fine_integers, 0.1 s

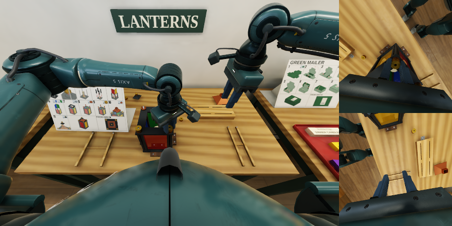R 399 -200 301, 0 0 -100, 100 0 0, 38. L 352 1 202, 1 0 -100, -61 79 0, 22. Base. Head 0 49. Camera 108 1 563, 66 0 -75, 0 -100 0
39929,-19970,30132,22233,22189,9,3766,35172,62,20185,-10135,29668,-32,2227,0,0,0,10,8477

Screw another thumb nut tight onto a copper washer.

39926,-19997,30136,22232,22193,14,3766,35055,-30,20093,-2229,31263,10,26,16,20,2,9,8474
